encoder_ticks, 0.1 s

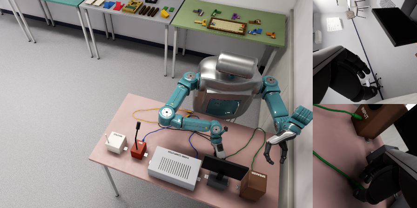R joints 102 32 -94 119 49 -76 70, 525 -59 24, 2 -6 -100, 93 37 0, 24, tips 15 28 124, 21 67 125, 4 67 125. L joints 101 5 -15 76 45 -97 -65, 686 110 373, 76 7 -65, -9 100 0, 30, tips 15 -24 124, 21 -69 126, 4 -69 125. Torso joints 163. Base. Camera 1155 -357 1286, -63 -6 -77, -8 100 -1
3204,2409,984,3397,2601,1186,2845,24,15,28,124,21,67,125,4,67,125,3201,2108,1876,2909,2565,941,1306,30,15,-24,124,21,-69,126,4,-69,125,163,0,0,2048

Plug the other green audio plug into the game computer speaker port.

3191,2410,973,3393,2582,1197,2851,17,15,32,124,21,64,125,4,64,125,3200,2108,1876,2910,2564,942,1306,30,15,-24,125,21,-69,126,4,-69,125,164,0,0,2048
